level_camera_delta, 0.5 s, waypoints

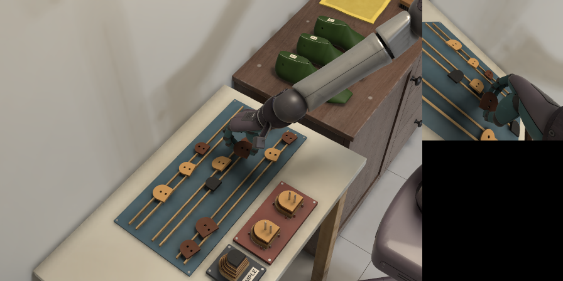R 11 1153 888, -2 100 1, -87 -2 50, 41, tips 15 18 124, 24 75 125, 6 75 125, -10 40 59, -21 40 53. Base. Camera 1211, -5 78 62, 100 6 0

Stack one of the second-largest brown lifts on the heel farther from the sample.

R576472387500515500486t502517497i499491499m500492498r500502497l500501498
